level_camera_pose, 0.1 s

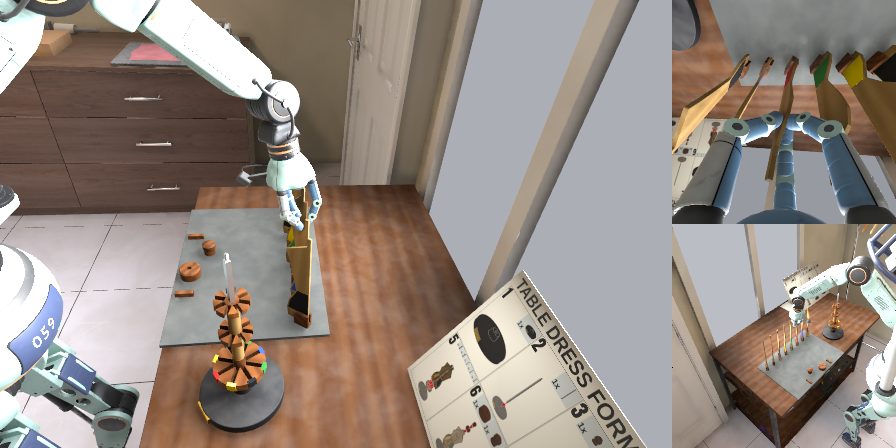R -38 523 687, 22 97 -11, 45 -1 90, 1, tips 0 -9 147, 5 6 145, -6 6 145. Base. Camera 717, 4 61 79, 100 -7 0
R491631422522597489545499590001t500500500i500500500m500500500 B500500500

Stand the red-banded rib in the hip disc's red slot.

R491627422522597490545499590011t500520488i483484486m517485485
